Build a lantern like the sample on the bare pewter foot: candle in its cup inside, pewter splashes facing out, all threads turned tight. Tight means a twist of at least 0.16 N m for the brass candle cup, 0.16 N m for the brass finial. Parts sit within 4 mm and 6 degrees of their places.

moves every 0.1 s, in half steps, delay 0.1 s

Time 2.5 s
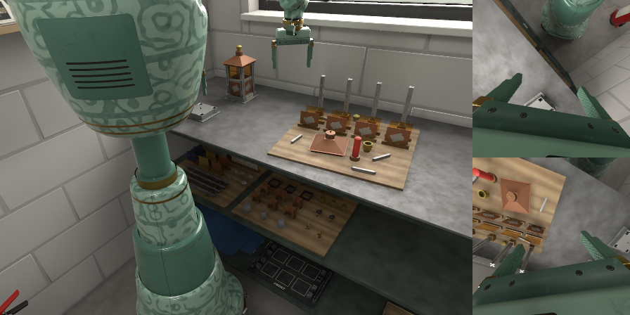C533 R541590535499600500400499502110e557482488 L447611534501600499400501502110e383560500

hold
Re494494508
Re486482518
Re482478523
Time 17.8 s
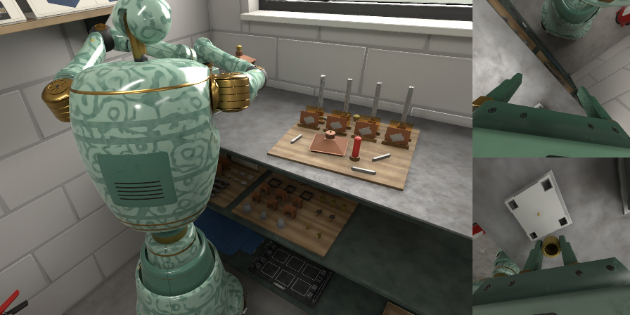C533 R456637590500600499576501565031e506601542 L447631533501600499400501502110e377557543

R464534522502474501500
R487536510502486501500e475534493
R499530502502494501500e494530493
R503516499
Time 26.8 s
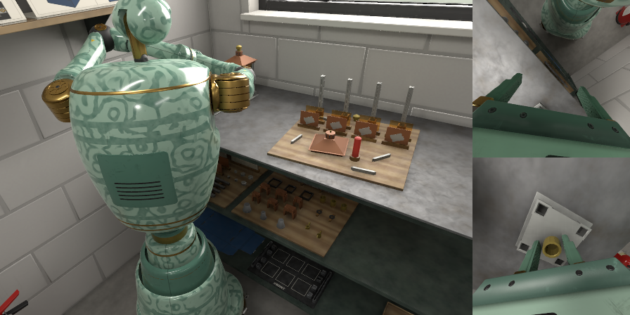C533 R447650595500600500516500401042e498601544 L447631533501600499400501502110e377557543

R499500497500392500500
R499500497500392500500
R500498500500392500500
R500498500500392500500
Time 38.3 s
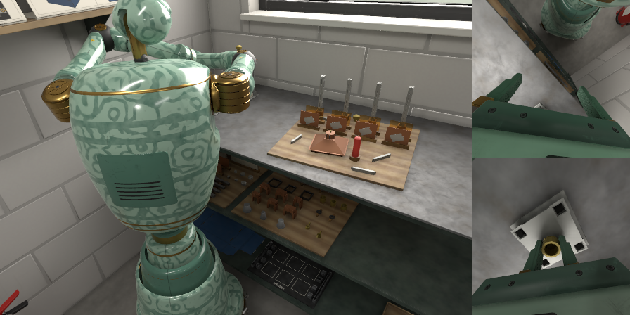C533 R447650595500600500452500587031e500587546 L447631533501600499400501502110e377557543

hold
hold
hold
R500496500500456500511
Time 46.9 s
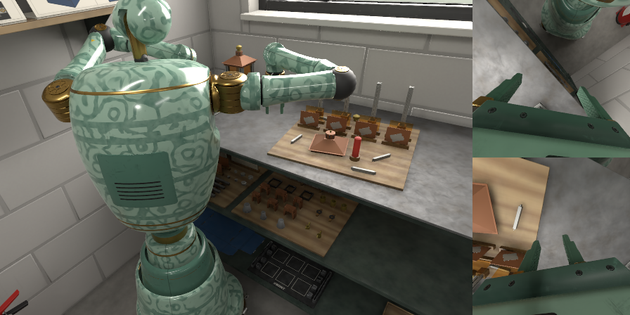C533 R529633531500600501400500508044e567584469 L447631533501600499400501502110e377557543

R589494430
R589492430
R588492431498498499500e475516411
R588494431e472518423
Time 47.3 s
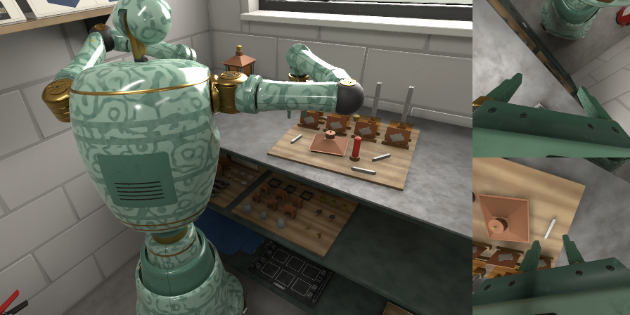C533 R548631517499600501400499507044e564585446 L447631533501600499400501502110e377557543

R589494430499498497500e470516433
R589492430e472514444
R588492431e475514457
R589492430498498499500e477516462
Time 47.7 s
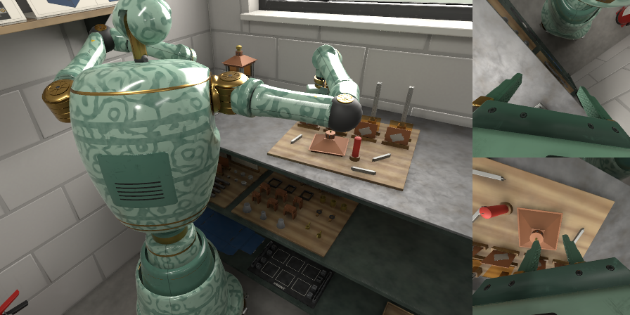C533 R566630502500600501400500505044e557589431 L447631533501600499400501502110e377557543

R587494429e480516470
R580494436e485510478
R569496445e490512487
R544510464
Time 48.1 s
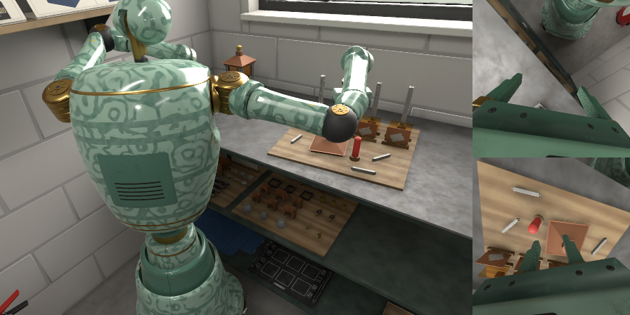C533 R584629488499600501400499504044e553592425 L447631533501600499400501502110e377557543

R521520483499498497500
R509516493
hold
hold
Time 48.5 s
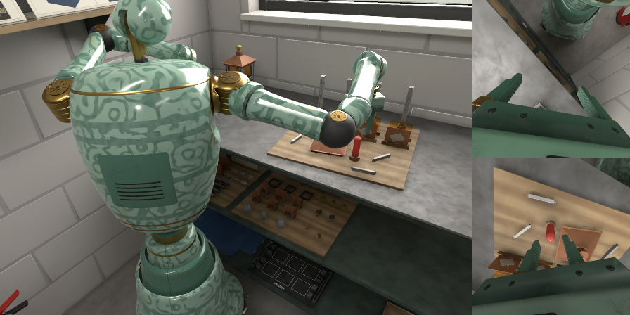C533 R591632483500600501400500503044e552595424 L447631533501600499400501502110e377557543

hold
hold
hold
R498500499
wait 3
R500512500499500502494
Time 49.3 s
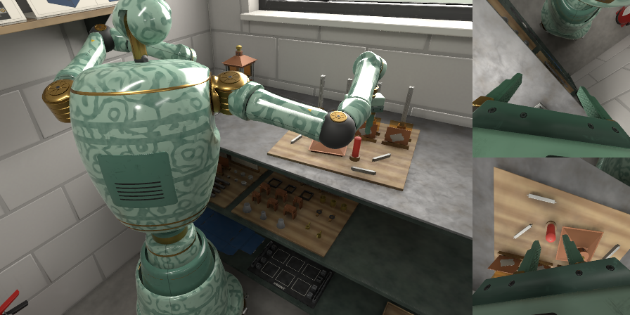C533 R591632483501600500400501504044e552595424 L447631533501600499400501502110e377557543

R501530498
R501544498
R500548500e491538501 Le500500500
R498544499e491536501
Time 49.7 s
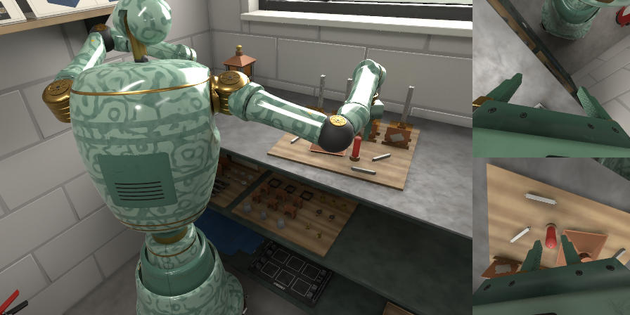C533 R591639483500600500400500503038e552598424 L447631533501600499400501502110e377557543

R498532499e493528501
R499518497e496516500
hold
R500498500
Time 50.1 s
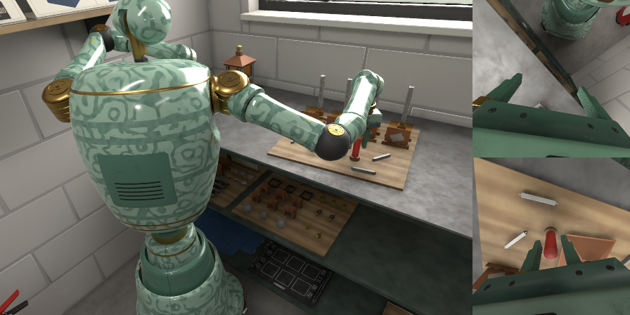C533 R591645483500600500400500504038e551604424 L447631533501600499400501502110e377557543

hold
R500498500500500500462
hold
hold
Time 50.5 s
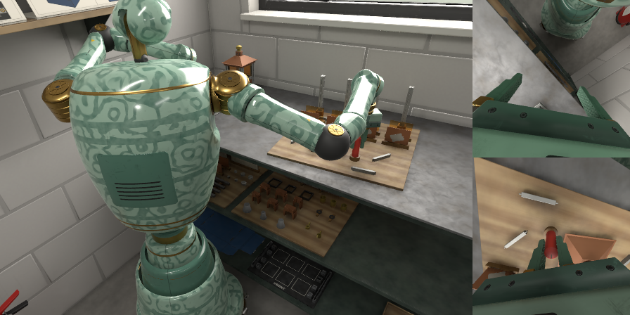C533 R591645483500600500400500503021e551604424 L447631533501600499400501502110e377557543

hold
R499496497
R500482500
R500466500
R498452499
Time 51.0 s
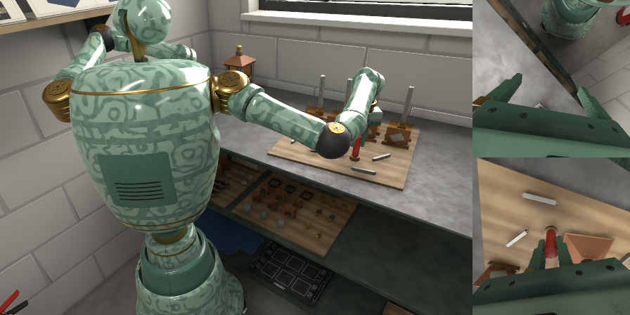C533 R591642483500600500400500504021e551603424 L447631533501600499400501502110e377557543

R495442502500502500500e507462499
R480436515e511456505
R461436531e512450507
R437454549500502500500e512454512
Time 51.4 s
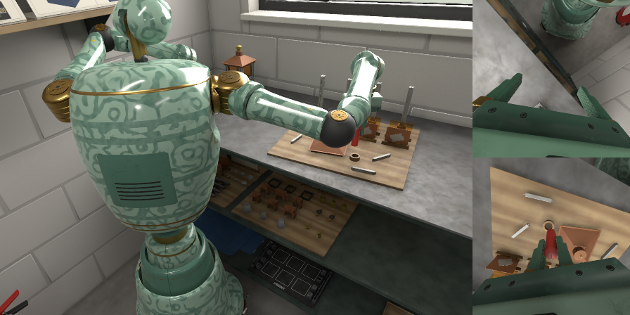C533 R588630485500600500400500505021e553595424 L447631533501600499400501502110e377557543

R421476562e515468520
R414490568e520476530
R413496569e523478538
R412498569501502503500e525482548
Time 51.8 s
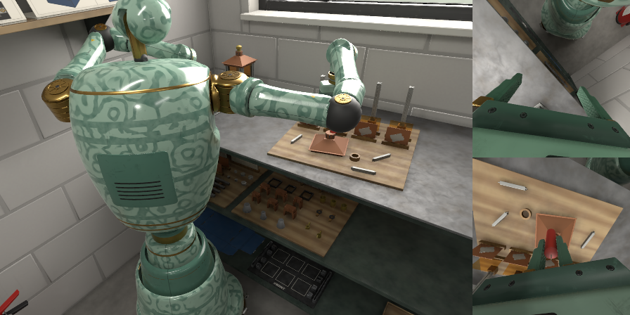C533 R571625498501600500400501505021e556587428 L447631533501600499400501502110e377557543

R412498569e527482559
R412498569502502501500e528486567
R412498569e527488579
R411496570502502501500e526496592
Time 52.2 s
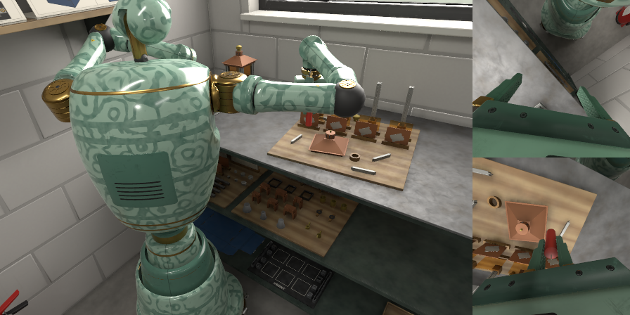C533 R553625513501600500400501507021e562583440 L447631533501600499400501502110e377557543

R411498570
R413496571
R412496569500502500500
R412496569
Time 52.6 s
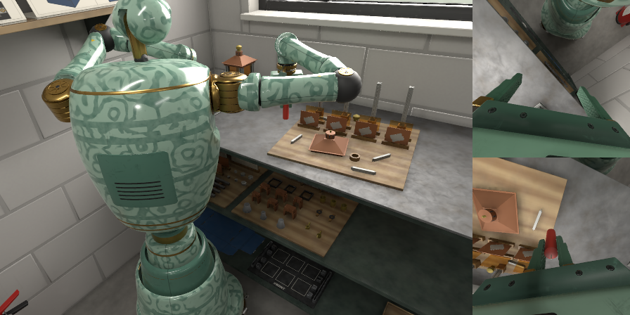C533 R534624528501600500400501508021e567582462 L447631533501600499400501502110e377557543

R412498569501502503500
R411498570
R412496569502502501500
R412496567
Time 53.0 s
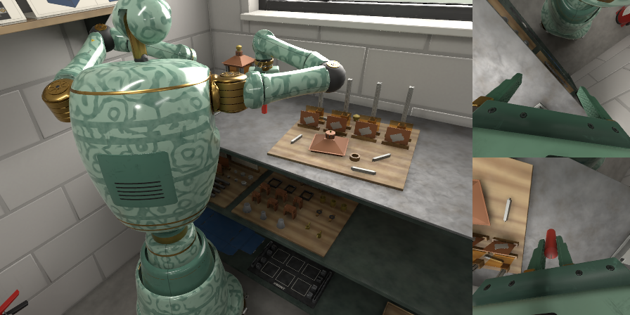C533 R515624543500600499400500509021e564585489 L447631533501600499400501502110e377557543

R412496569
R413496569
R413496569502502501500
R413496569
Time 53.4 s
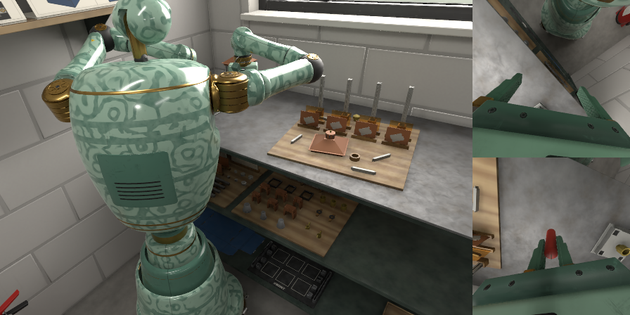C533 R496623558500600499401500510021e553585512 L447631533501600499400501502110e377557543

R412496569503502499500
R413496569504502500500
R413496569504502502500
R413498569
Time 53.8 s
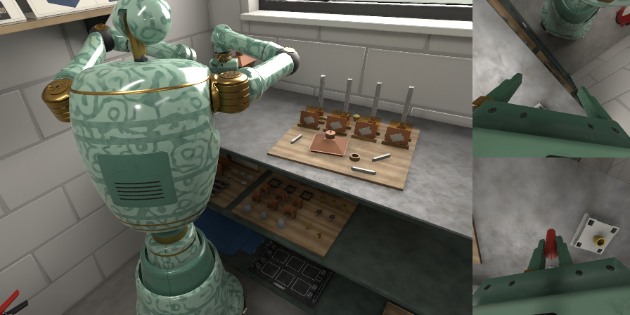C533 R477623573500600499401500512021e537583530 L447631533501600499400501502110e377557543

R414498568503502499500
R413496569
R416496568
R426500562504502502500e401508527
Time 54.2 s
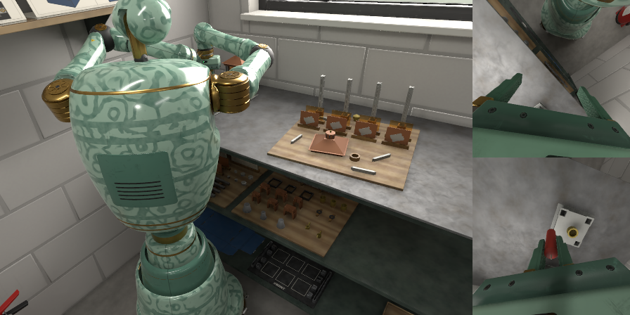C533 R459622587501600498401501513021e516582542 L447631533501600499400501502110e377557543

R437506551
R465520531
R490530513
R501522503
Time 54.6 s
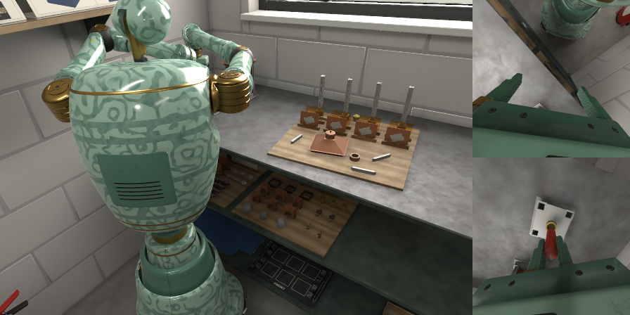C533 R447626596500600499401500514021e498584546 L447631533501600499400501502110e377557543

hold
hold
hold
hold
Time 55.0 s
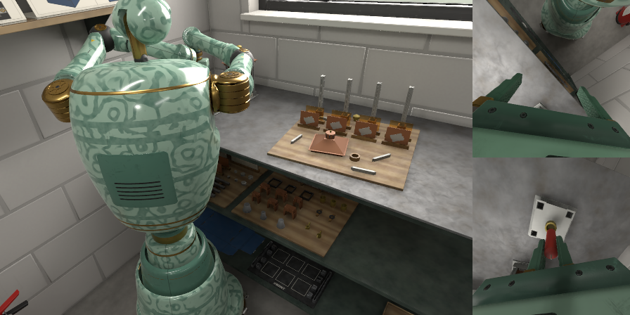C533 R447628596500600500401500514021e498586546 L447631533501600499400501502110e377557543

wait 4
R501504498
R500508496
R498510495
R498508495
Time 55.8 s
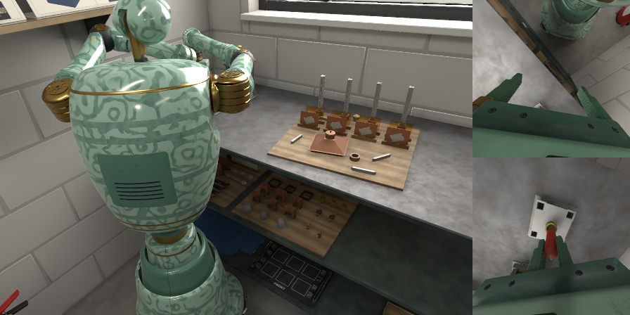C533 R447629596500600500401500514021e498586546 L447631533501600499400501502110e377557543

R500508496
R500510496
R500510496
R501510498
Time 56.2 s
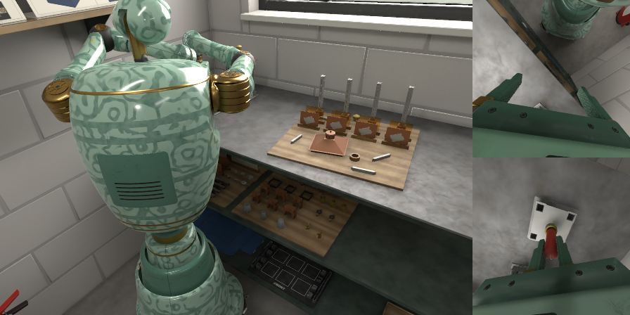C533 R447631595500600500401500514021e499588546 L447631533501600499400501502110e377557543

R501510498
R501510498
R500512500
R500510500
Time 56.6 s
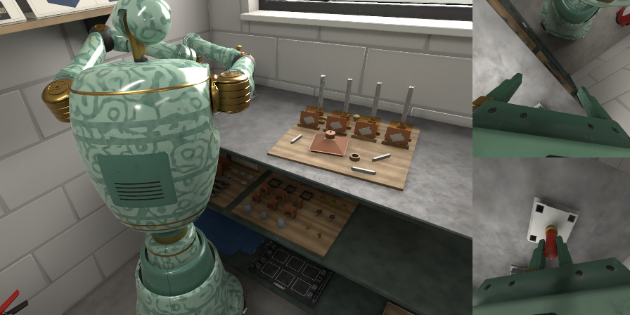C533 R447634595500600500401500514021e499589546 L447631533501600499400501502110e377557543

R500510500
R501510498
R501508498
R500506500
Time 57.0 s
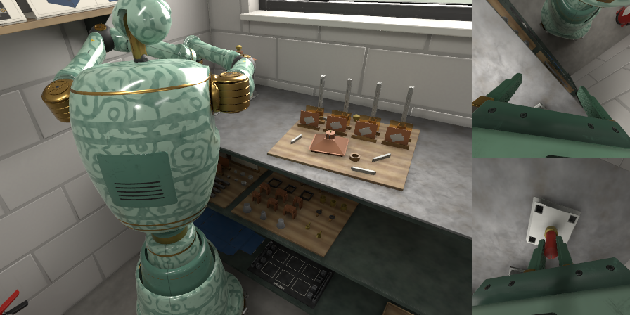C533 R447636595500600500401500514021e499591545 L447631533501600499400501502110e377557543

R500504500
hold
R500506500
hold
R500508500
R500500500
hold
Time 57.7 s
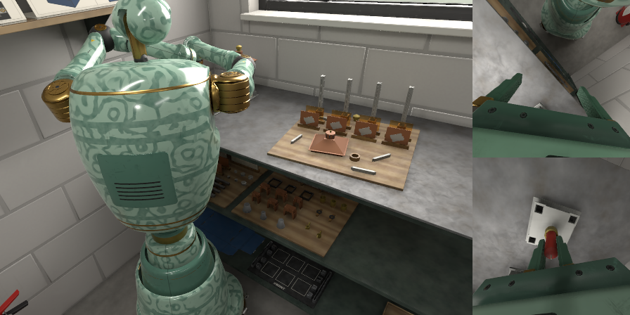C533 R447636595500600500401500514021e499591545 L447631533501600499400501502110e377557543

hold
hold
hold
hold
Le497518507
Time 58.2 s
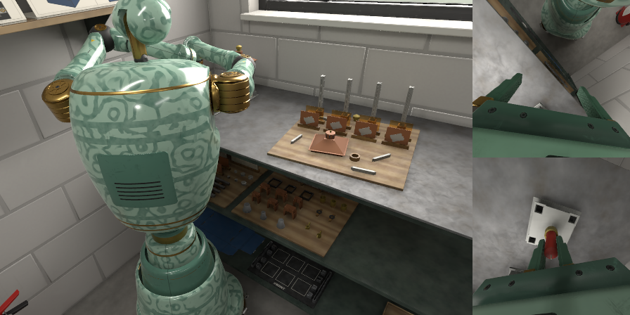C533 R447636595500600500401500514021e499591545 L447631533501600499400501502110e377557543

Le492554518
Le492578523
Le494584519
L500502500e498590514
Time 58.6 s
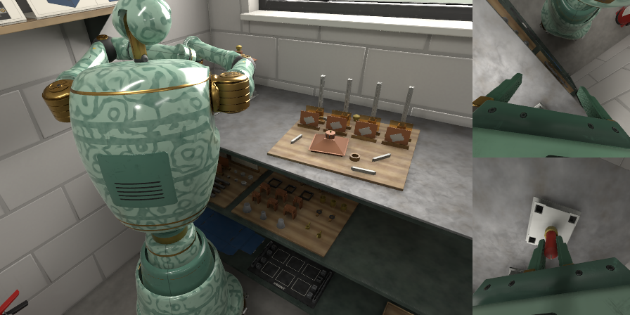C533 R447636595500600500401500514021e499591545 L447630533501600499400501502110e375567546

Le503586508
Le510582502
Le514578497
Le516574494
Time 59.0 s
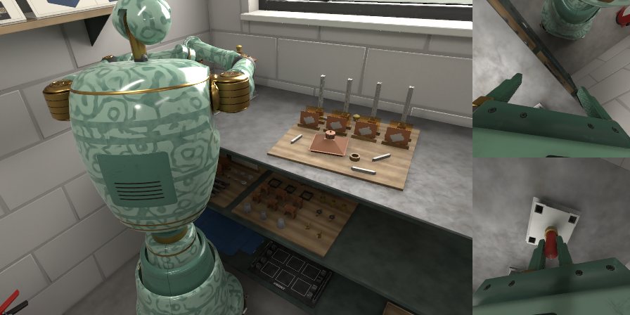C533 R447636595500600500401500514021e499591545 L447630534501600499400501502110e376585548

Le514554493
hold
hold
hold
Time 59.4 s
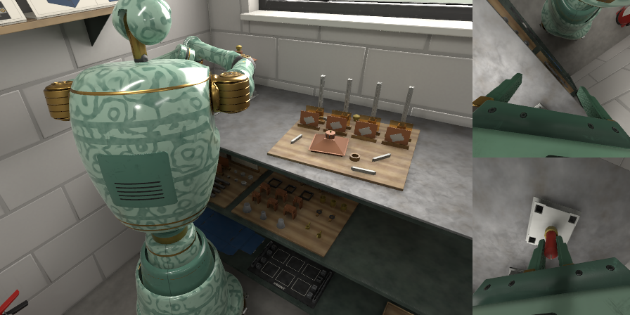C533 R447636595500600500401500514021e499591545 L447631533501600499400501502110e378597547

R500500500500500500515
hold
hold
hold
R501492498
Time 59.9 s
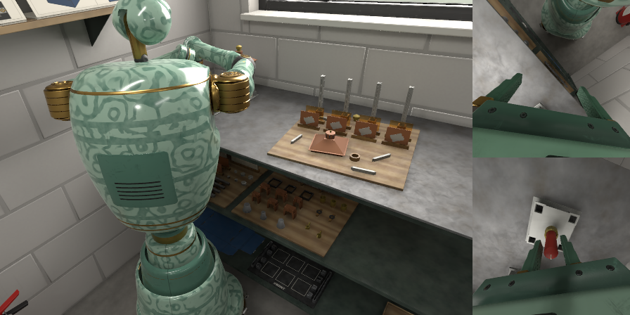C533 R447636595500600500401500514036e499591545 L447631533501600499400501502110e378596547

R501478498
R500464500
R500452500
R498450499
